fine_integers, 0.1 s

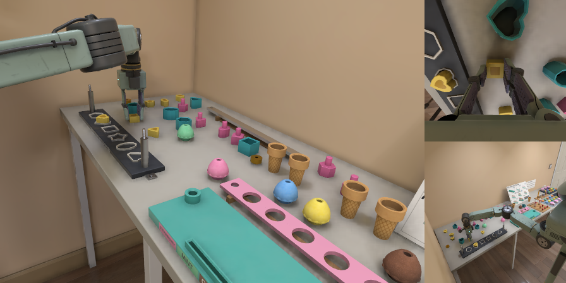R 806 283 28, 0 0 -100, 96 -28 0, 32. Base. Camera 332 -597 370, 64 65 -41, 73 -68 6
80553,28339,2774,25124,18799,-5,3202,0,0,0

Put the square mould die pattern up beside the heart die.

79981,28056,4989,25085,18857,3,0,1,0,0
